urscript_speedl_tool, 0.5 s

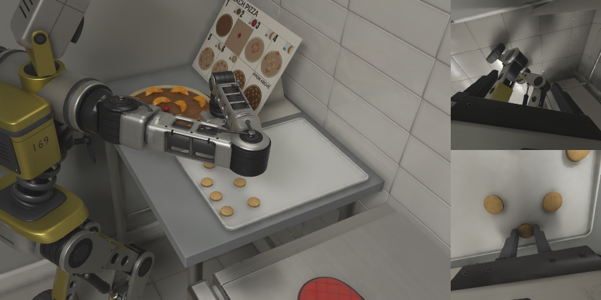R 22 844 1090, 0 100 0, -88 0 -47, 31. L -450 1040 1236, 17 97 -17, 98 -16 8, 110. Base. Camera 1722, 3 62 79, 100 -4 0

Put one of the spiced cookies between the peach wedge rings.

speedl(in_tool([-0.038, 0.027, -0.077, 0.00, 0.00, 0.21]), a=5) # right
rq_move(194) # right
speedl(in_tool([0.000, 0.000, 0.000, 0.00, 0.00, 0.00]), a=5) # left
rq_move(0) # left
set_base([0.000, 0.000, 0.000])
